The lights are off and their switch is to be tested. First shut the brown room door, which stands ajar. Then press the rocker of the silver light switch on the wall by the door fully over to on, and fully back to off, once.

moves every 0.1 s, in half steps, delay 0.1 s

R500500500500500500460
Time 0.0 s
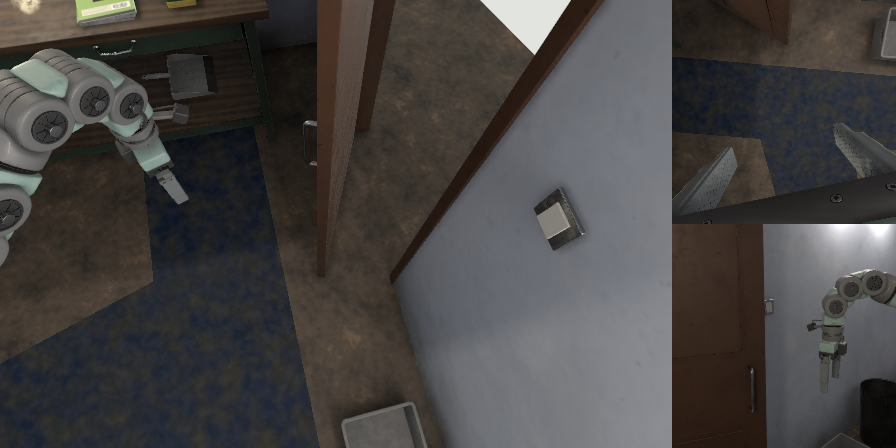C568 R425689350500600500553500415110e395618304

R501502504501500496460e498516506
R503504513502500492460e491538510
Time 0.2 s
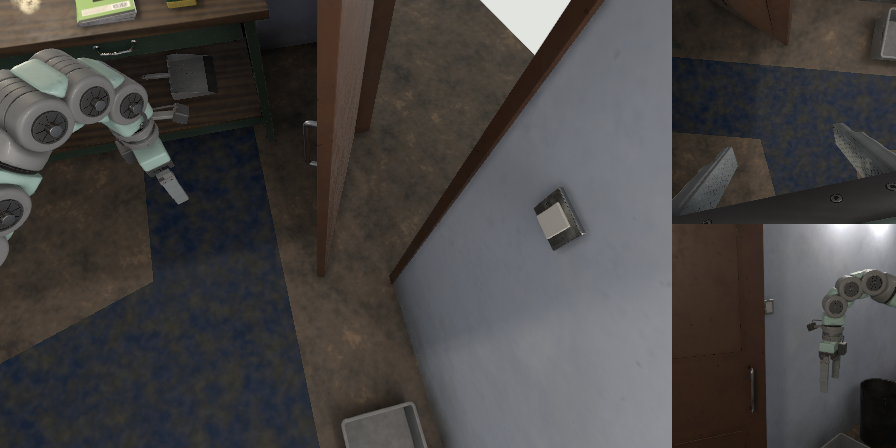C568 R425689350500600500553500415110e395618304

R502508525504502485500e487552511
R503508542507504475500e477548510
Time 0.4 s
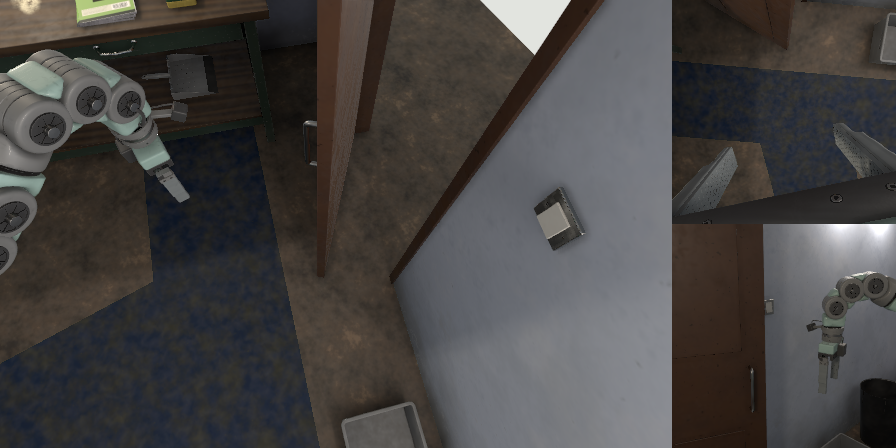C568 R425690352504600501553499415106e395622305

R502512548508504469460e466550510
R499514549511504468460e455558515
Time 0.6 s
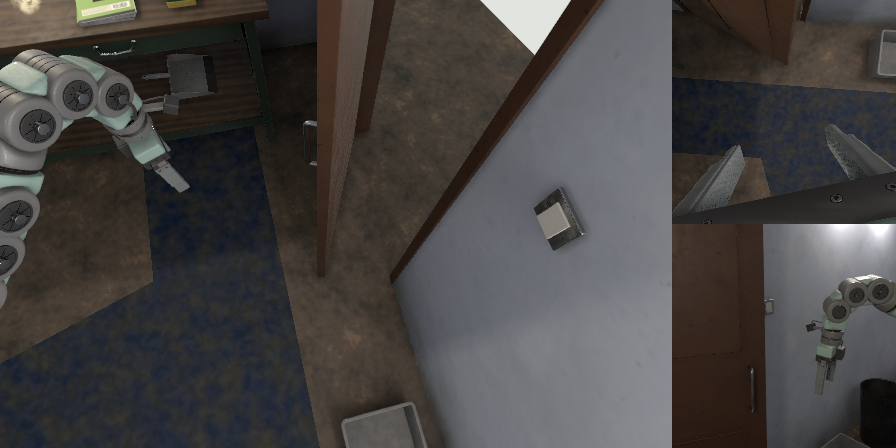C568 R426691357514599503551495414088e392626306

R500510546513504466460
R498508539515504467460
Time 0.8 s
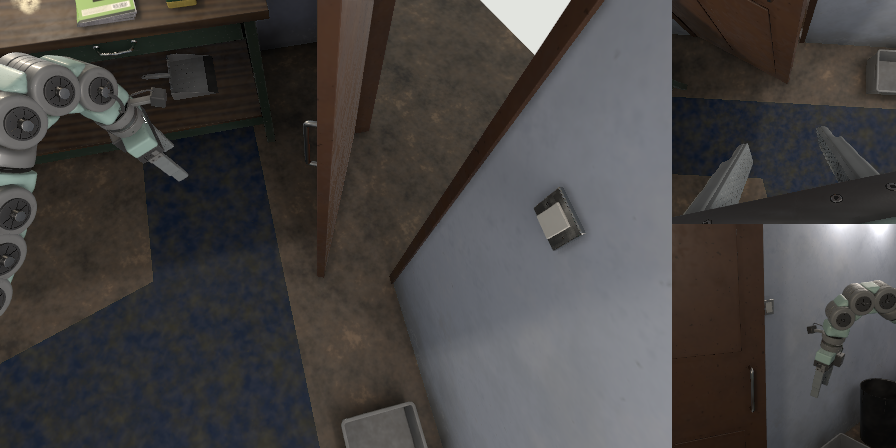C568 R425692362526596506549493413071e388631308

R494508531515502467460
R491508527517502467460
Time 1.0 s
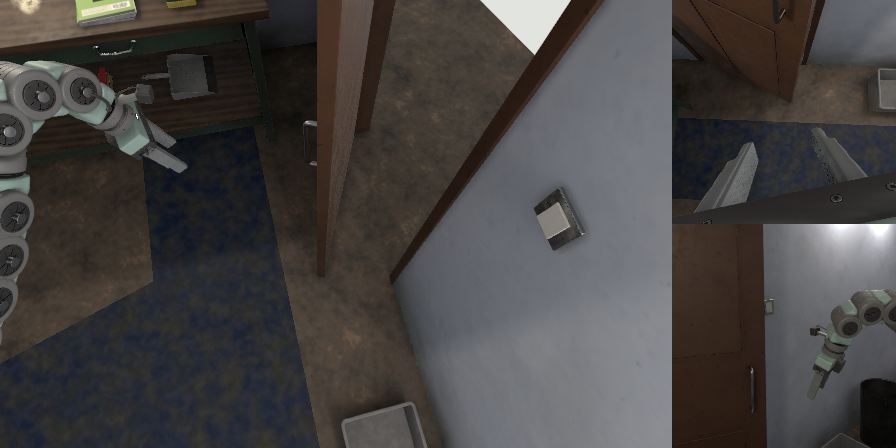C568 R425693366537592511547491412058e382639309

R484502521517502467460
R477500508517504467460
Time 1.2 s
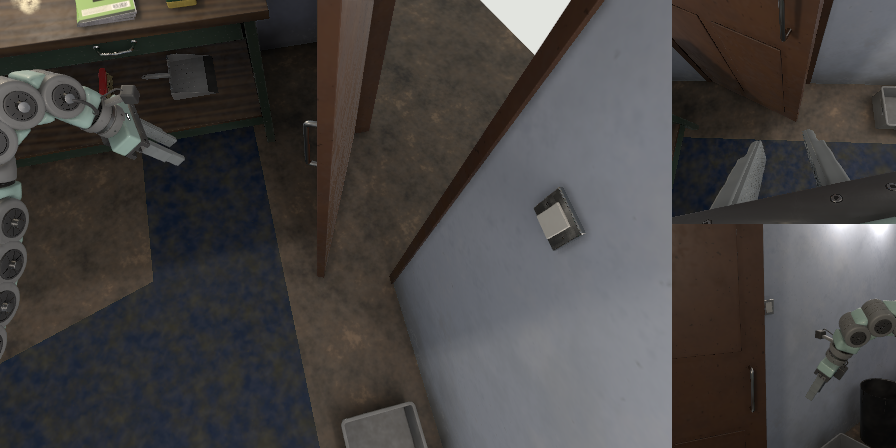C568 R424694368547587516546492411040e374647309

R471494501517504467465
R465492491519502468500e382582477
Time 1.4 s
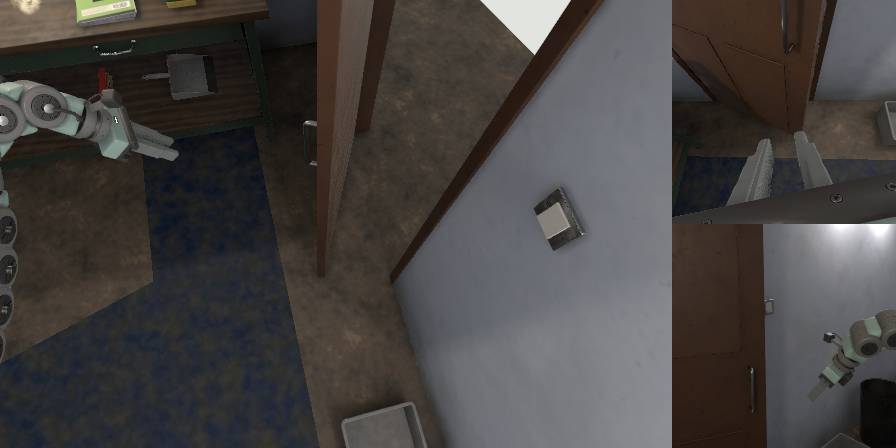C568 R421693369557580521543492410022e365655308

R460486481519504468500e370580476
R450484470517504467500e362576476
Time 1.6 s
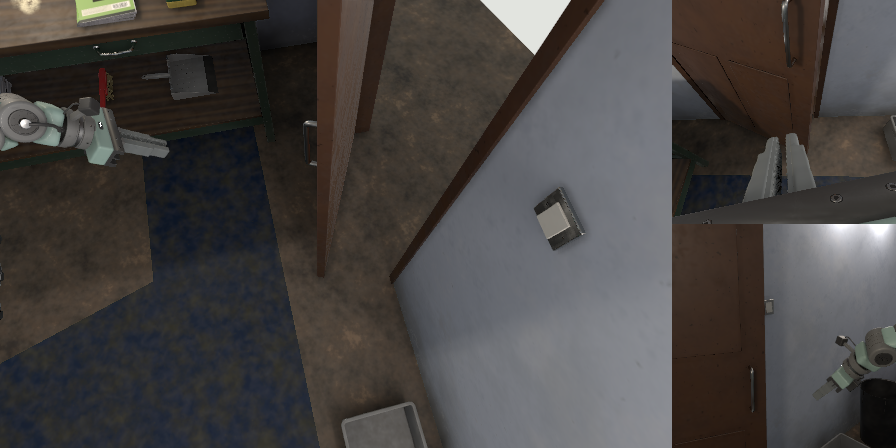C568 R417692368565572526542494409004e354663305

R442476462515506467500
R431472455515508469500
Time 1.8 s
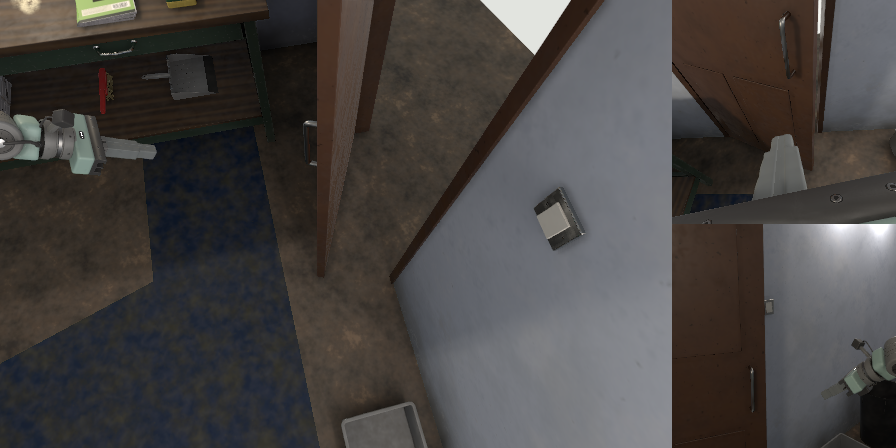C568 R412690364573562529540496408000e340671303

R427470449514510471500
R423464446513510474500
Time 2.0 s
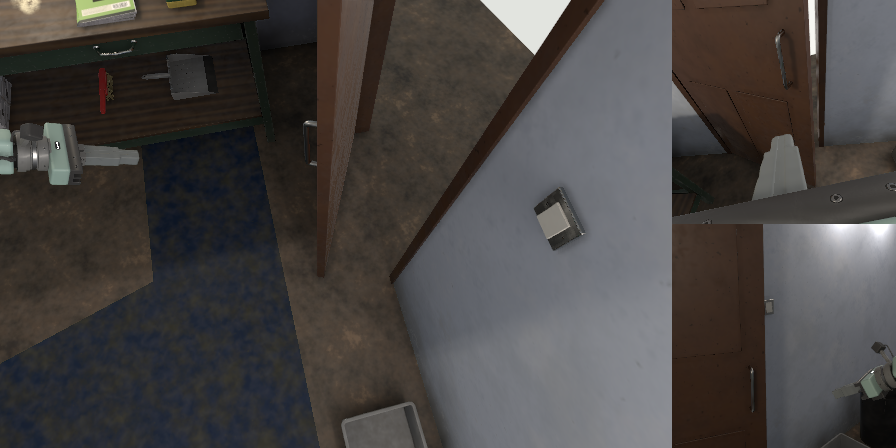C568 R405687359579553530537497407000e326676299

R421464446511510476500
R425462449510510478500
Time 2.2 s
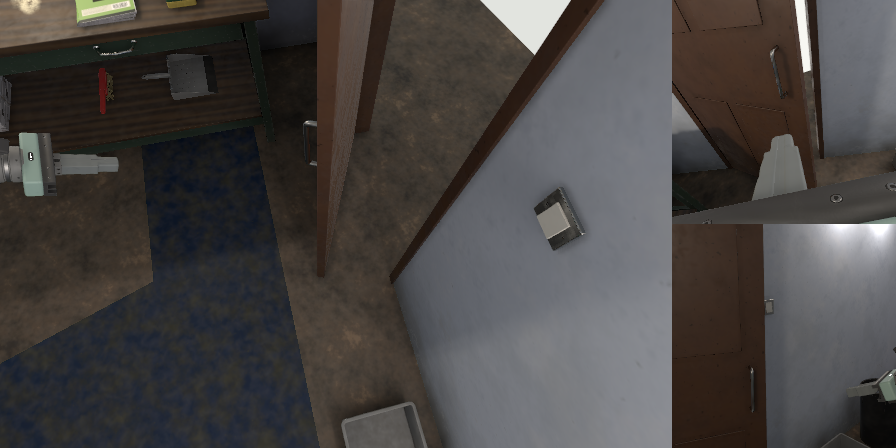C568 R397683353584545529534499406000e313680294

R437470458507508483500
R454478471505506489500
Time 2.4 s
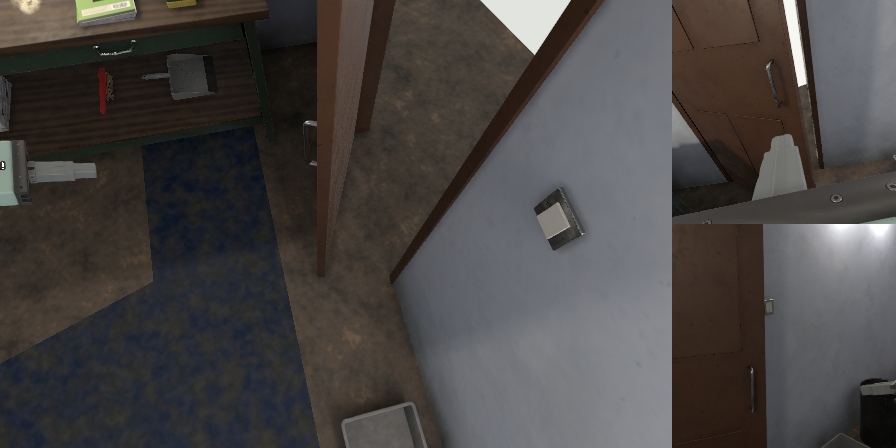C568 R390680347588539528531500405000e303683290

R473486486502504492500
hold
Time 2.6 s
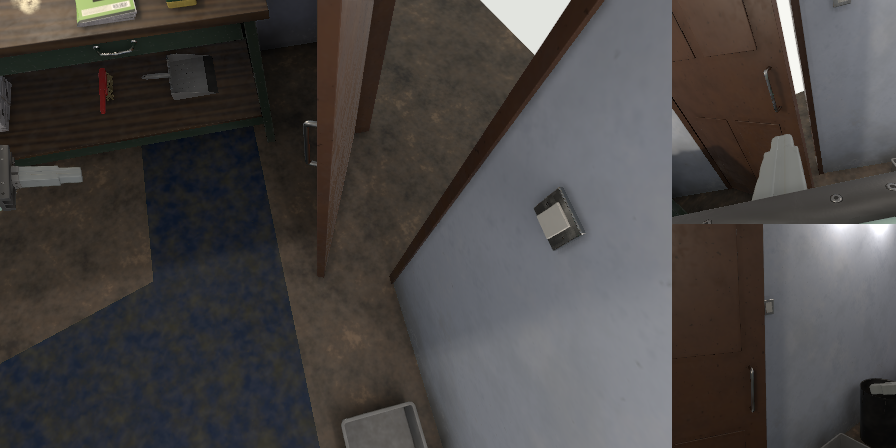C568 R386678345589536527529500404000e298685287

hold
hold
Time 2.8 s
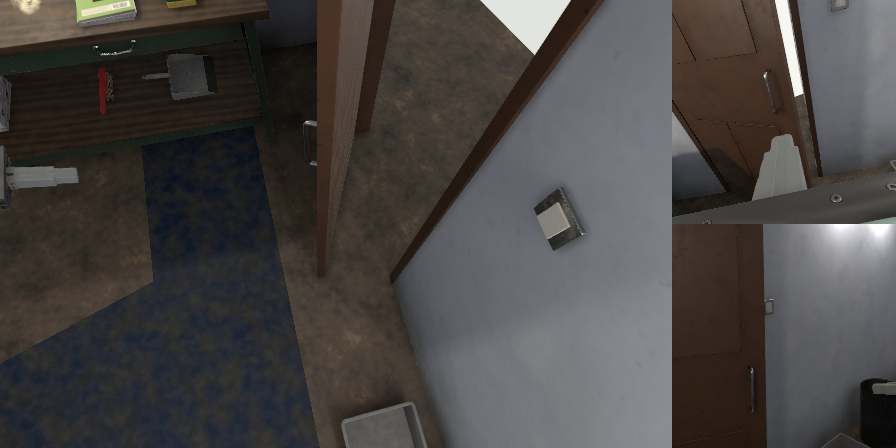C568 R385678344590535527529500404000e297686287

R499498502
hold
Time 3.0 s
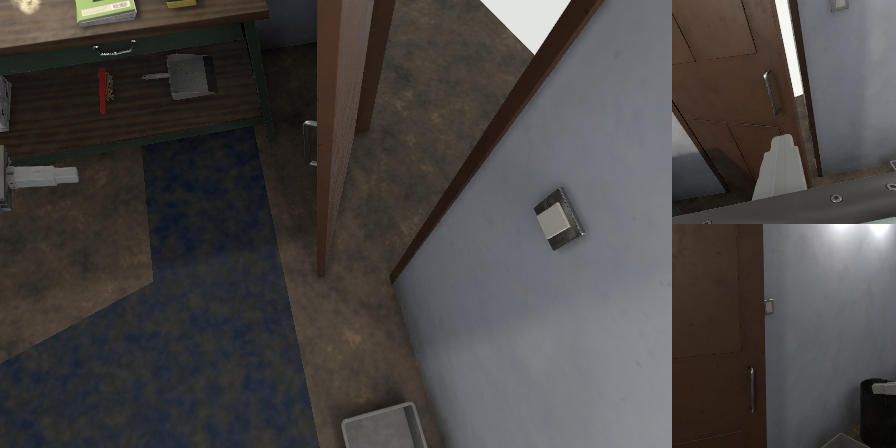C568 R385678344590535527528500404000e297686287

hold
B503501500
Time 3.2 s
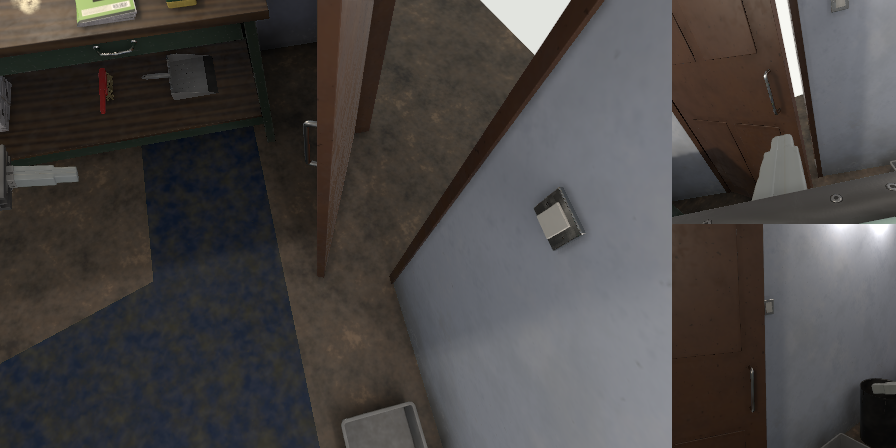C568 R385677345590535527528500404000e297686287

B510503498
B521505496
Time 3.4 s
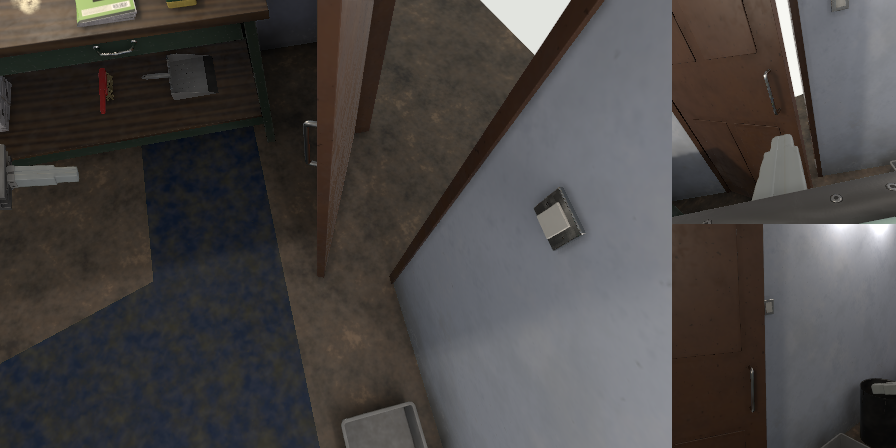C568 R386678345590535527528500404000e297686287

B531507495
B541510494
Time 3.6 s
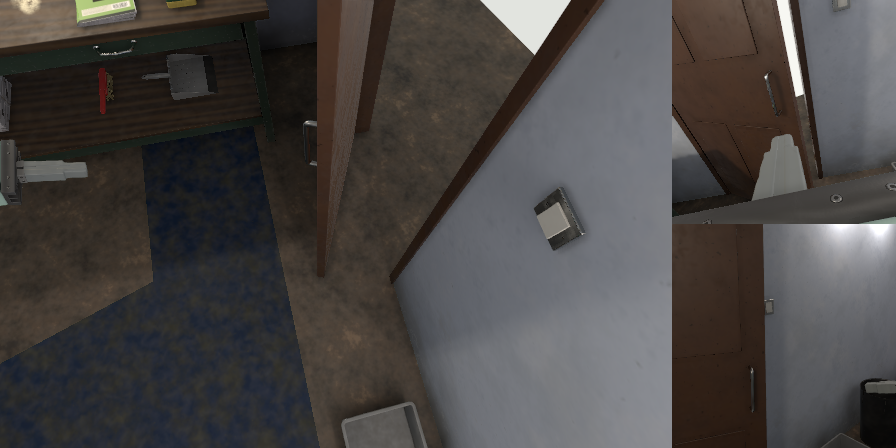C568 R391678348590535526528500404000e301686290

B548512492
B555514491
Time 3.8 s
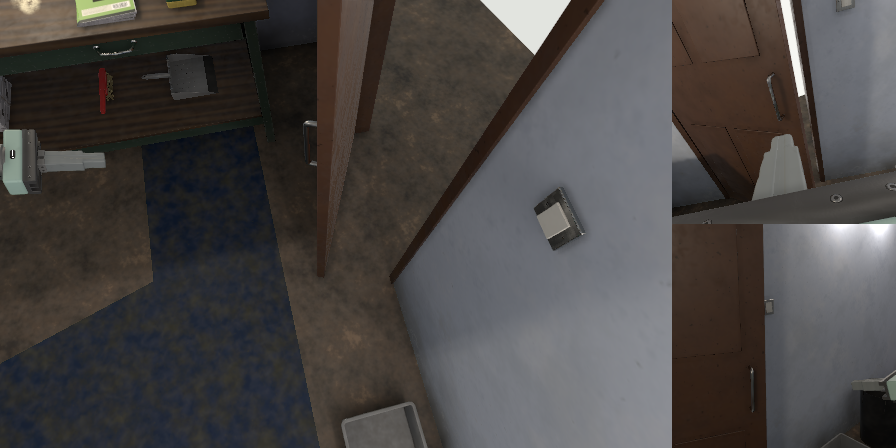C568 R399678355590535525527500404000e308686297

B560515491
B563515490
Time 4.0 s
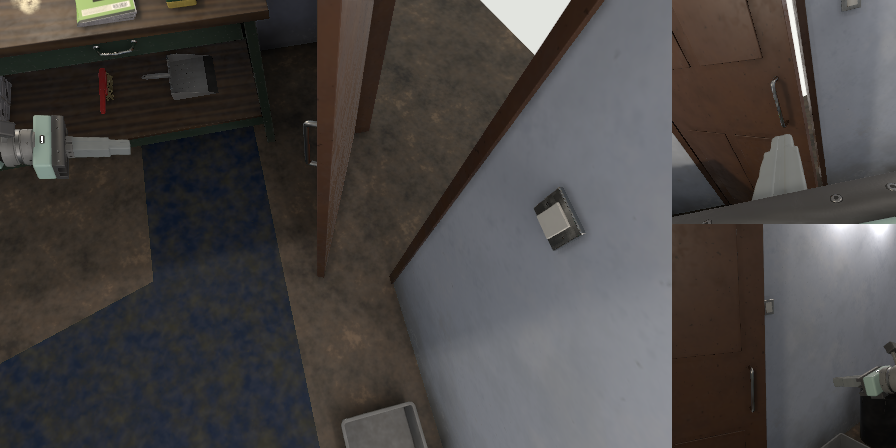C568 R410678363591535524525500403000e318686305

R500500500 B564515489
B564516489
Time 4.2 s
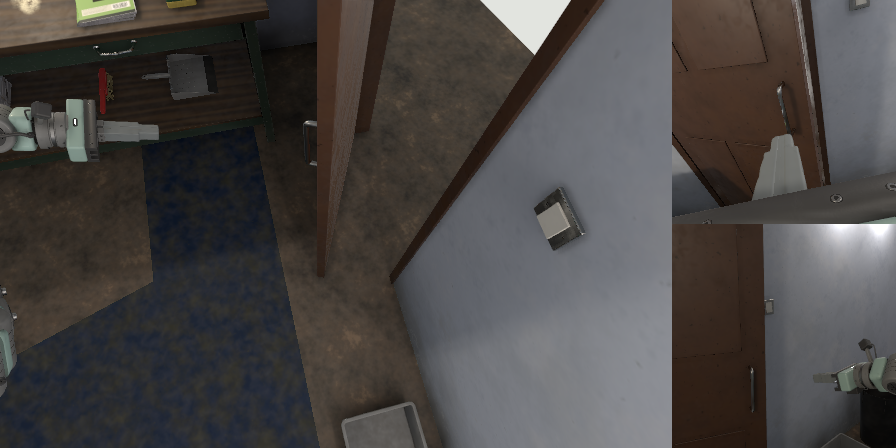C568 R423678371591534522524500403000e329686315

B563516490
B559514491
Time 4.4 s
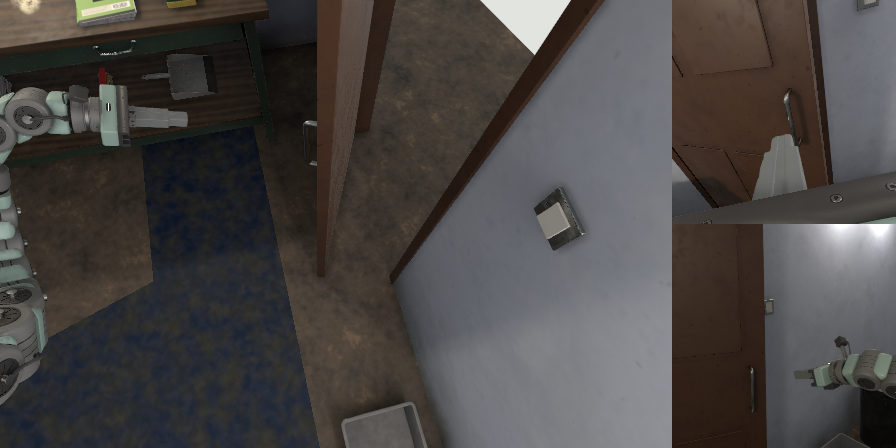C568 R436678380592534521522500403000e342686326

B553513492
B546511493
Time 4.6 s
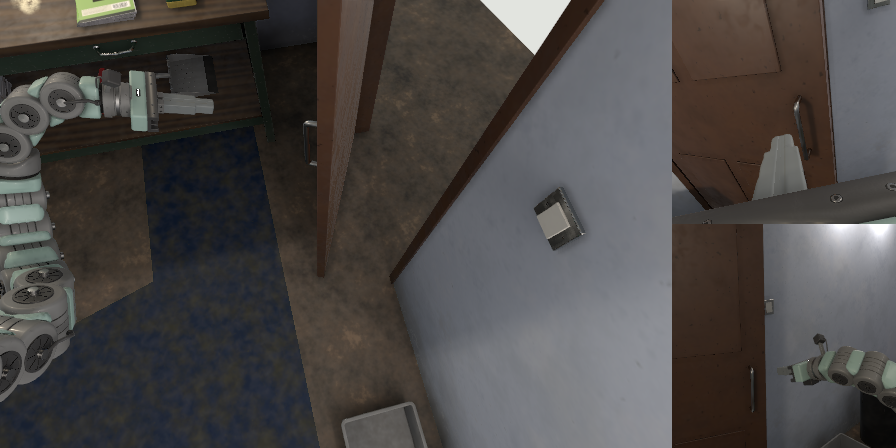C568 R448677388592534520521500402000e353686335

B539509494
B530507495
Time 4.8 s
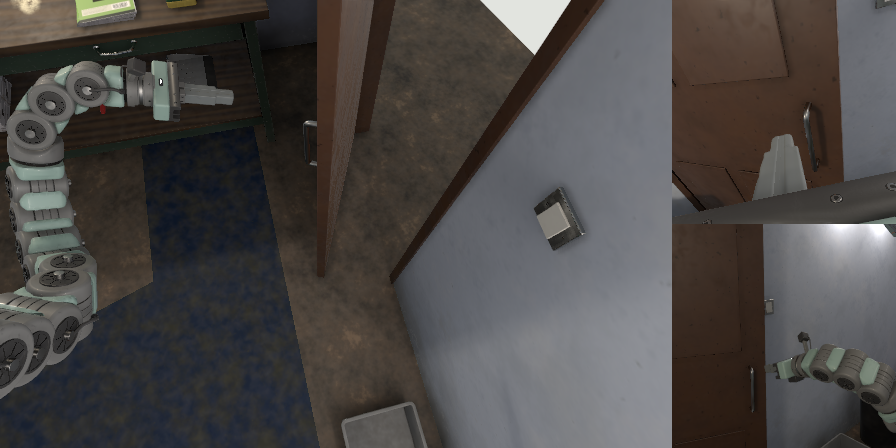C568 R457677394592534519520500402000e362686342

B520505496
B509503498
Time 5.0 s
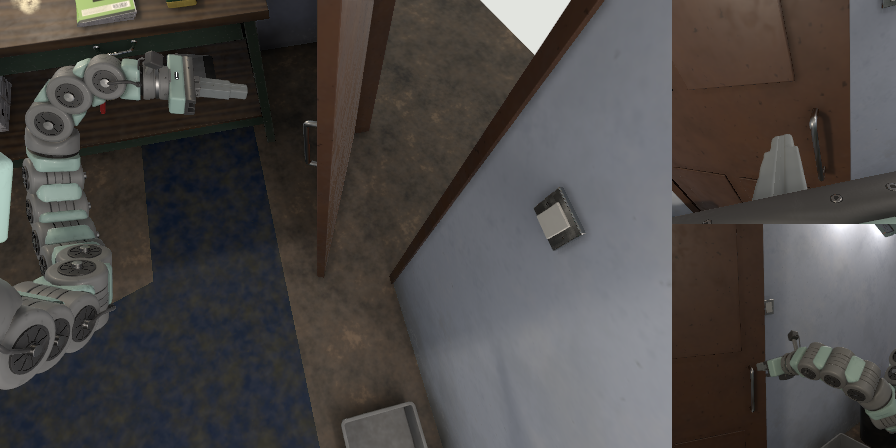C568 R463677397592534518519500402000e369686347

hold
hold
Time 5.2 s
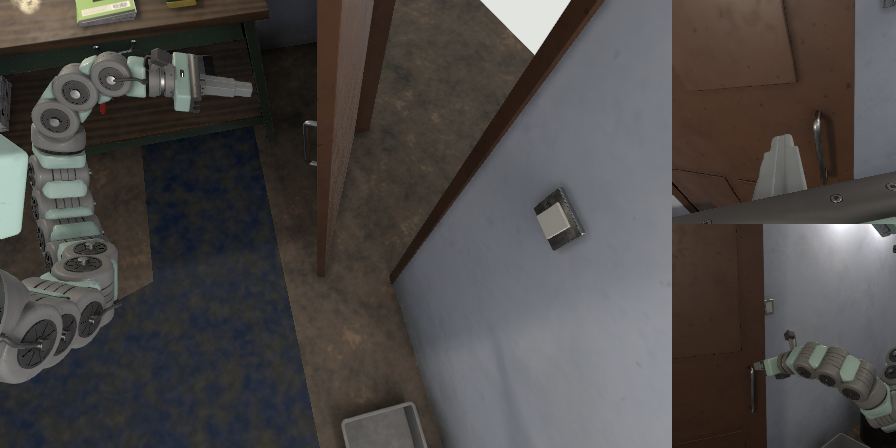C568 R465677398592535518519500402000e371686349

hold
hold
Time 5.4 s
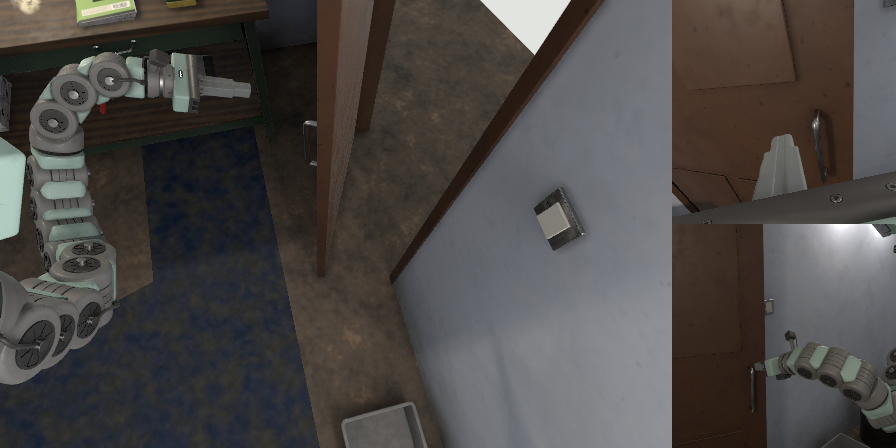C568 R464678397592535518519500402000e371686349

R511500499501500498500
R526502495501500496500
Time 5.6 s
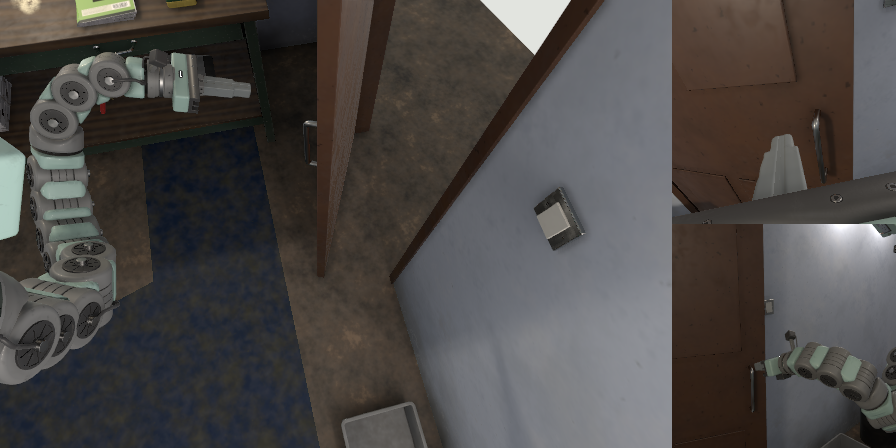C568 R464678397592534518519500402000e370686349

R548502490502500494500
R567502489502500492500
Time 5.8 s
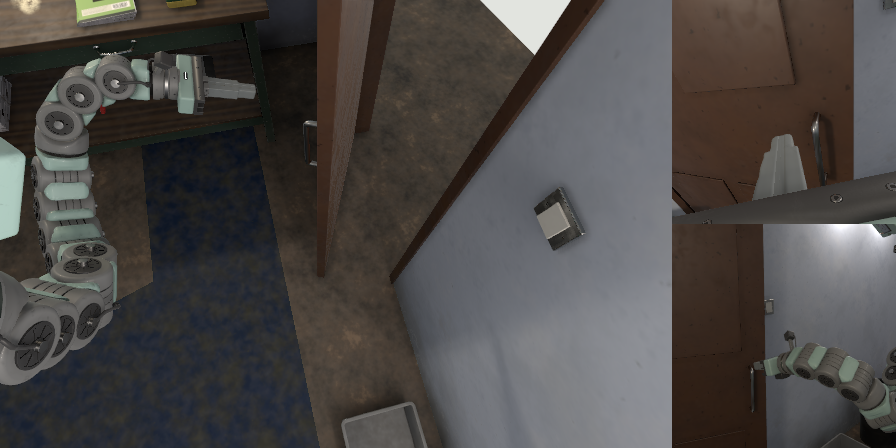C568 R468678397593533518519500402000e372687348

R587502486503500488500
R598506481503500488500
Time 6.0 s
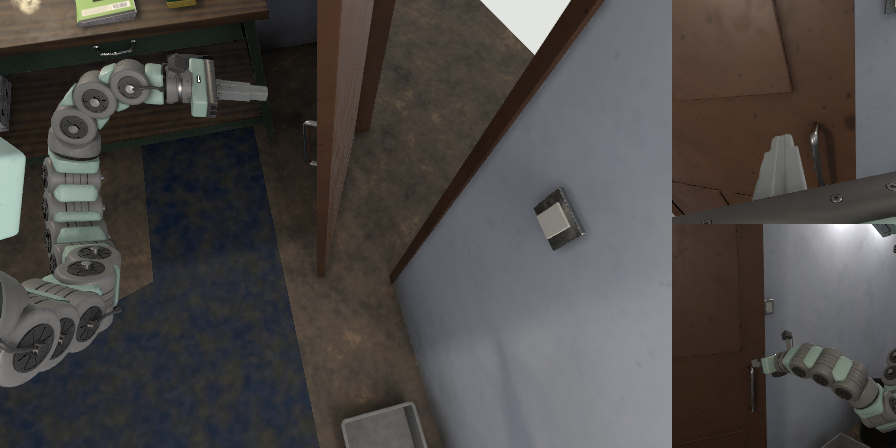C568 R475678396594530518519500402000e376688349

R598506481501500488500
R591504483501500488500
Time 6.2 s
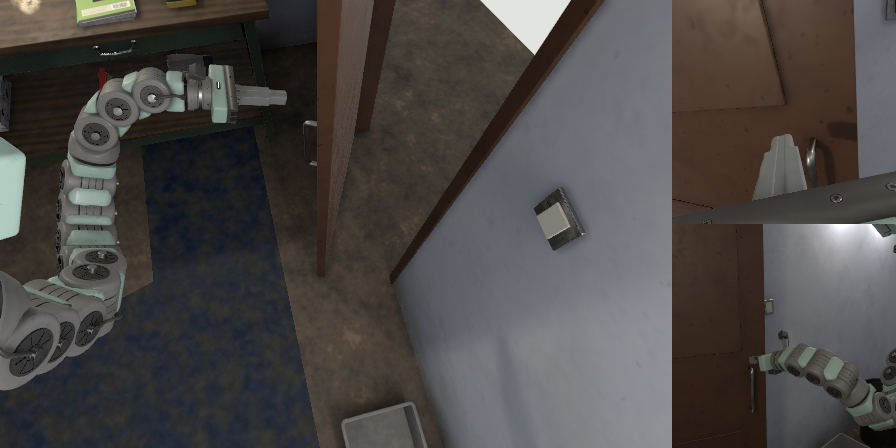C568 R486679393595526518518500402000e383691348

R576502487503498490500
R563502488502498494500
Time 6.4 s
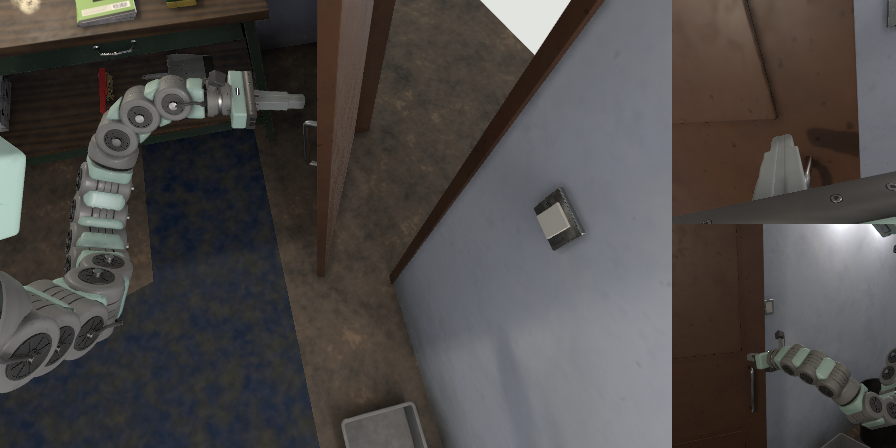C568 R495679392596522518518500402000e390694348

R550500492
R545500493
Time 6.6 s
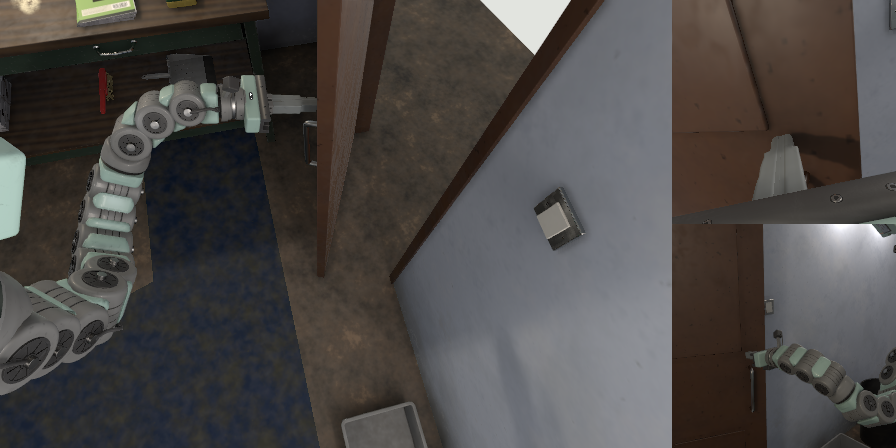C568 R501679390596520518518500402000e395695347

R549502494
R564502492
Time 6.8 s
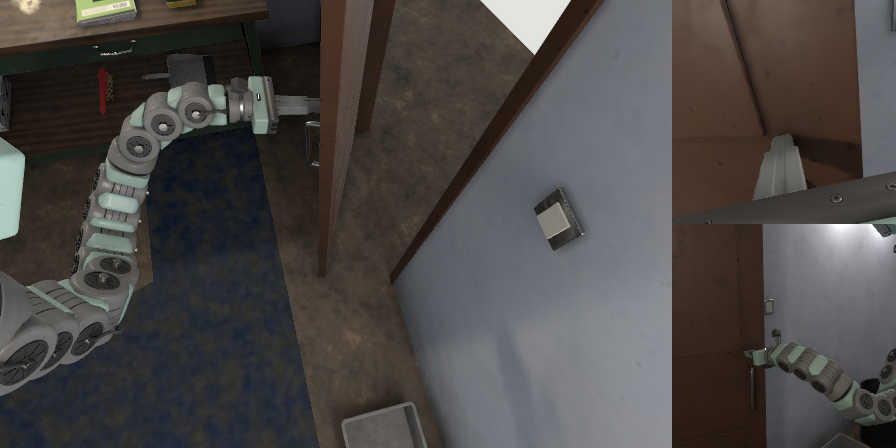C568 R505679390596520518519500402000e398695348

R572502492500498500500e554486498
R579500492
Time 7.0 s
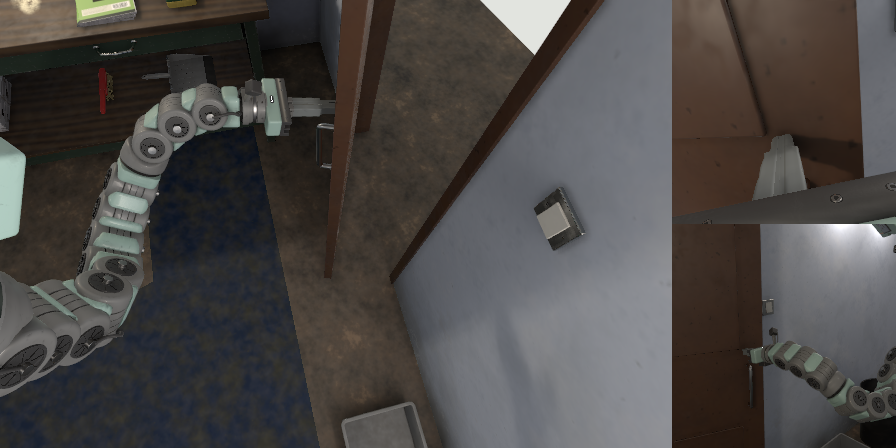C568 R512679389596520518519499402000e403695348

R583498491
R587498492500498500500
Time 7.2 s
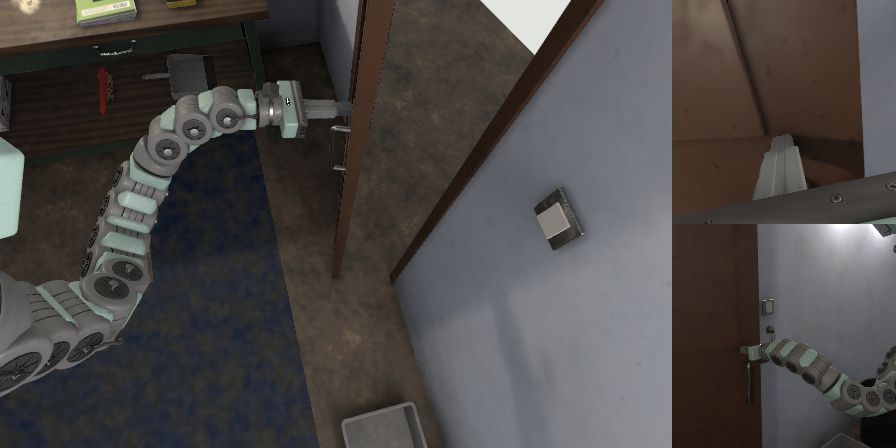C568 R521679388596520519520500402000e409693347

R586500494
R588498496502496501500
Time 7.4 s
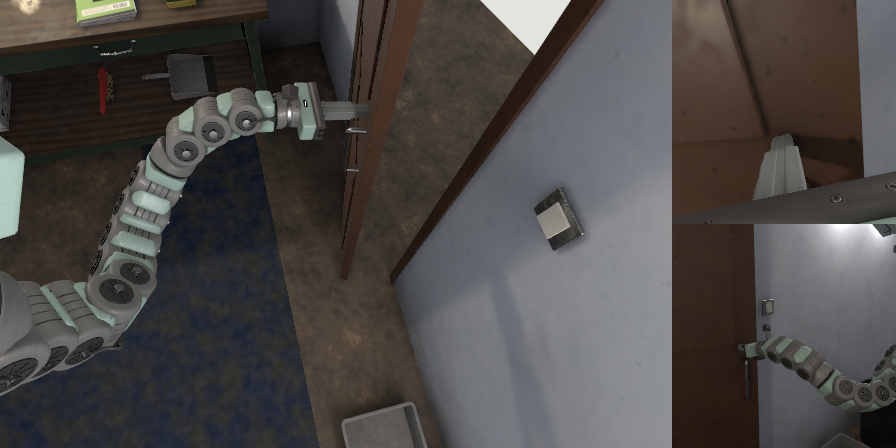C568 R530679388596520520520500402000e417693347

R587498500
R586498502
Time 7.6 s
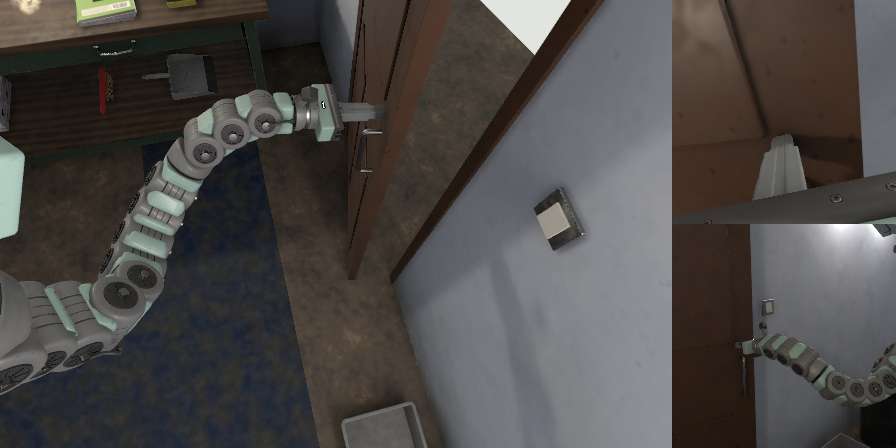C568 R539679388596520521521500402000e425692346

R586498504500498500500
R585498506500496500500
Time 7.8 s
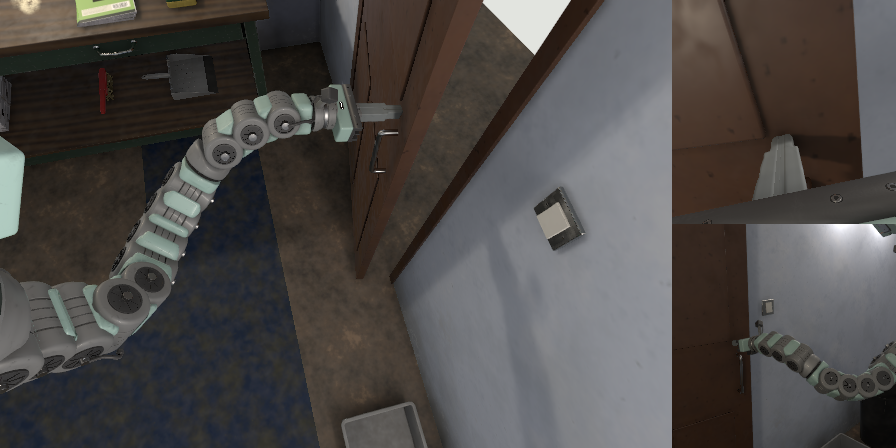C568 R548679388596520521521500402000e435691345

R585498508
R584500510
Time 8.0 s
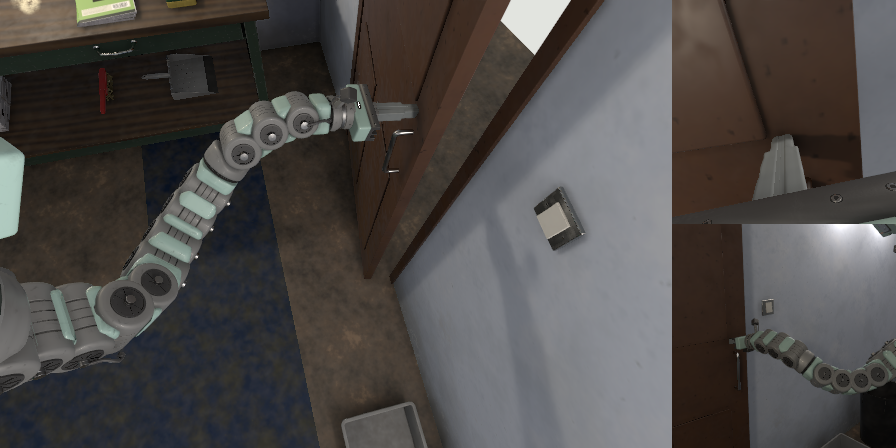C568 R556679389595520522523500403000e444690344

R578500510500498500500
R572500511500496500500
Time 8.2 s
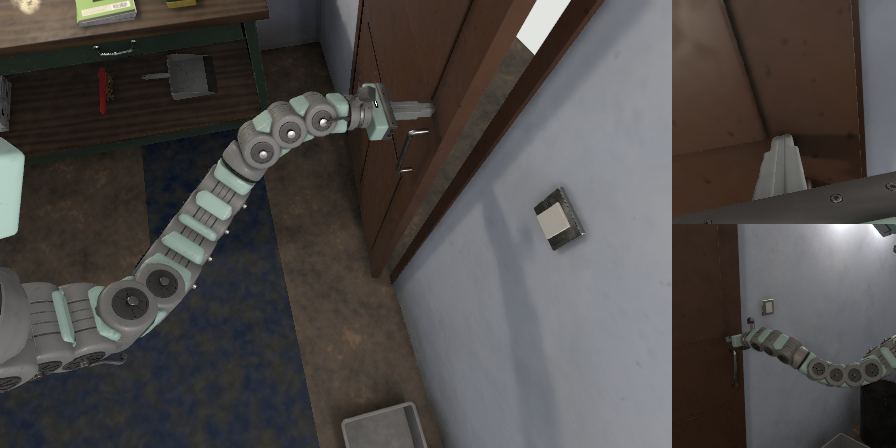C568 R565679390595520522523500403000e453688342

R561498510
R553502510
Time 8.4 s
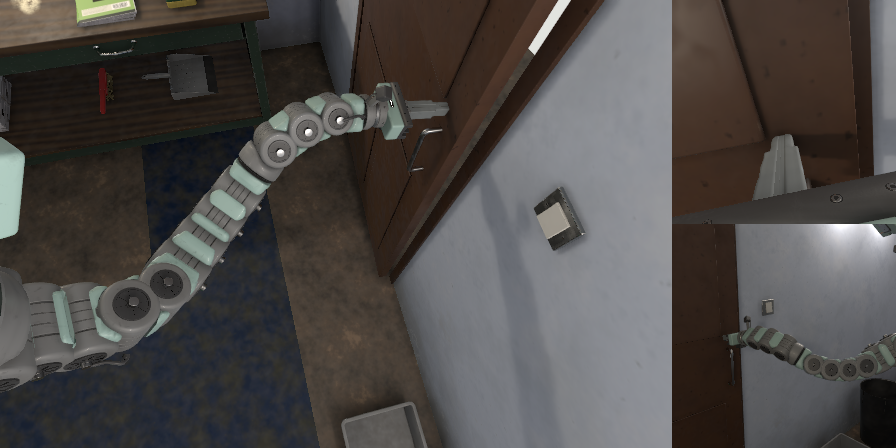C568 R572679391595520523523500403000e461686341

R541500509500498500500
R533500509
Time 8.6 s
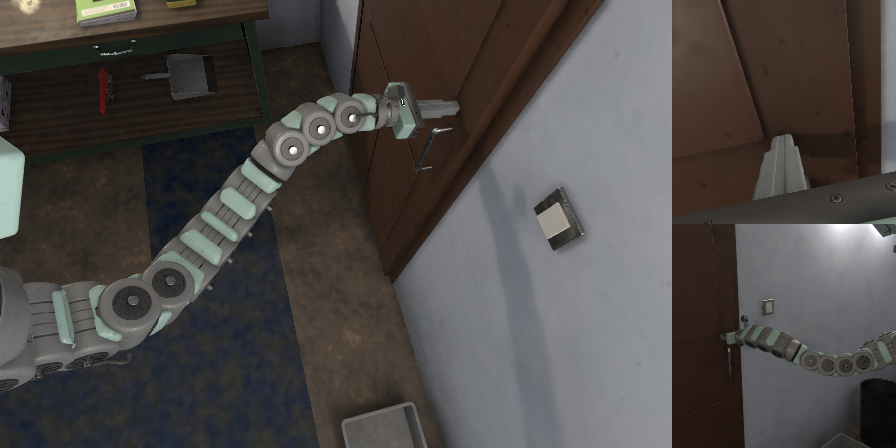C568 R578679391595520523524500403000e467684340

R523500508
R517500507
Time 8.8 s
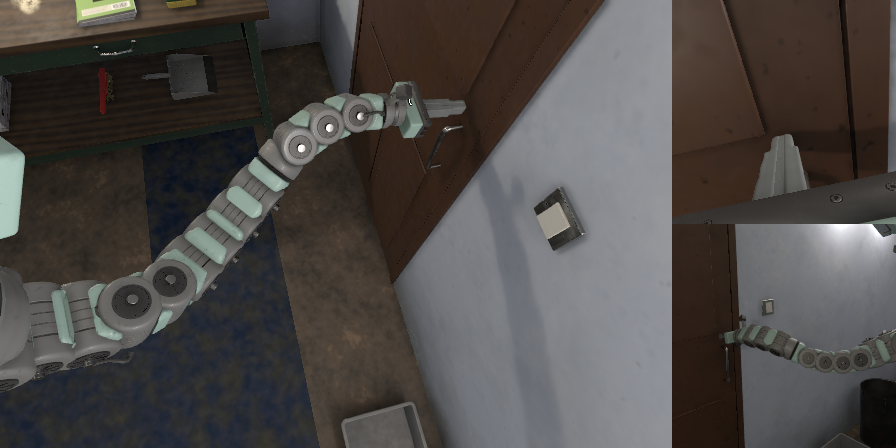C568 R581679392595520524524500403000e471682339

R512500503
R510498503
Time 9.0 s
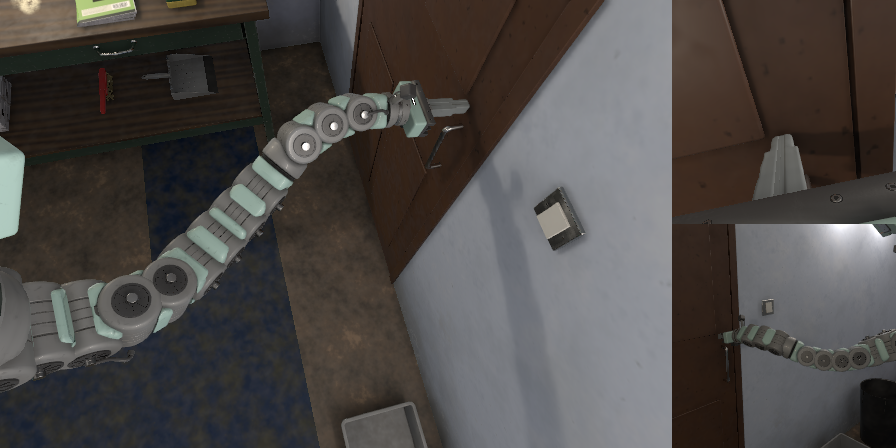C568 R582679393595520524524500403000e473681339

hold
R504500501
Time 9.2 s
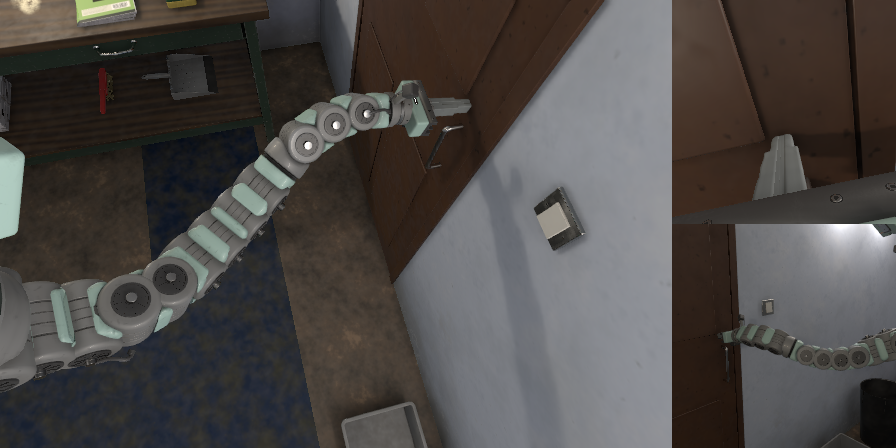C568 R583679393595520524524500403000e474680339

hold
hold
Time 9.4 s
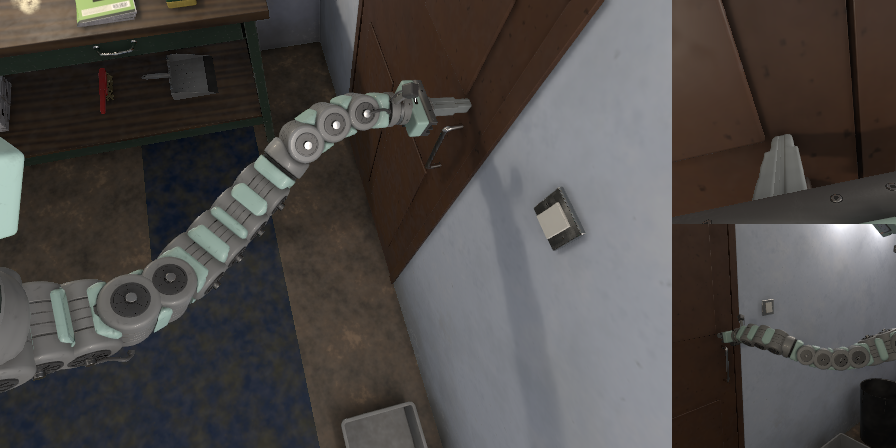C568 R583679393595520524524500403000e474680339

R499500498
R489500493
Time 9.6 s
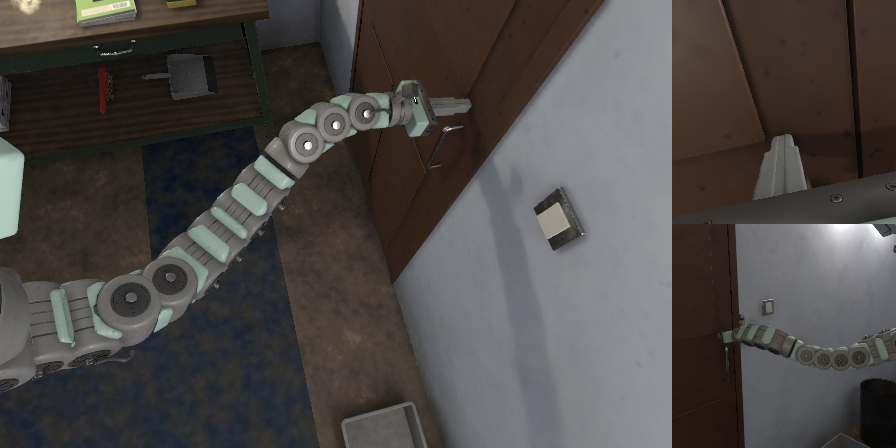C568 R583679393595520524524500403000e474680339

R476498483
R466496472501500498500
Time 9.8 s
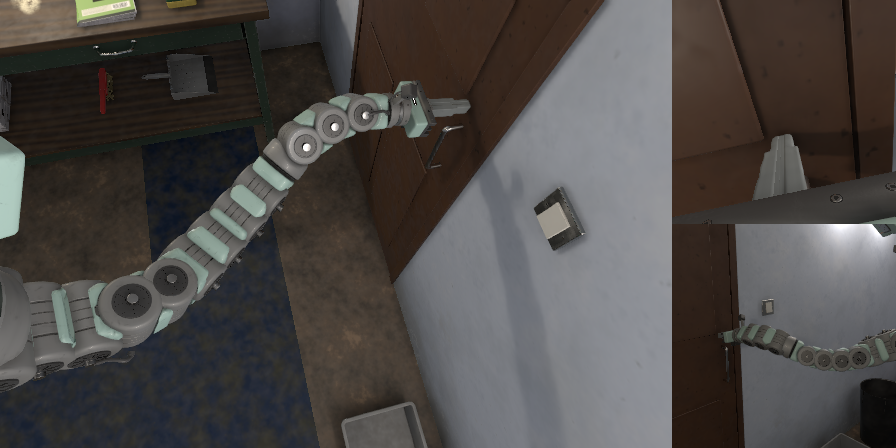C568 R582679392595520524524500403000e473681339

R460492456e448526484
R460486442501500496500
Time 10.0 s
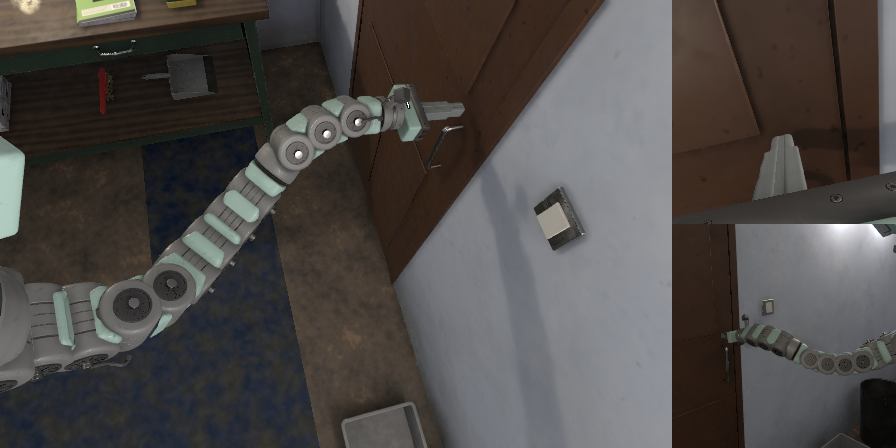C568 R578678389595519524525500403000e469684338

R469478423502500494500
R479476409502500494500
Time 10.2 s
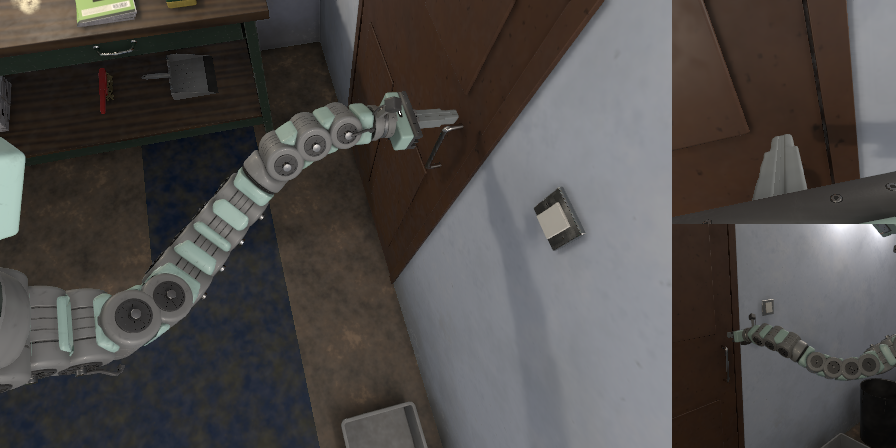C568 R573677382595518525525500403000e463686336

R494474397502502494500
R505470394500502492500
